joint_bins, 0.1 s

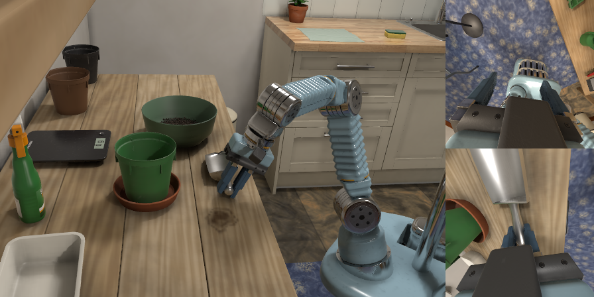R joints 53 -3 55 85 -35 76 138, 474 -387 883, 33 -29 -90, -59 68 -44, 21. L joints -22 11 3 63 -20 113 18, 425 203 943, 0 0 -100, 0 -100 0, 94. Torso joints 248. Camera 1144 68 1420, -72 -51 -47, -60 80 5

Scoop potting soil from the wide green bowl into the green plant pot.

129 121 124 126 136 126 123 0 128 128 128 128 128 128 128 255 128
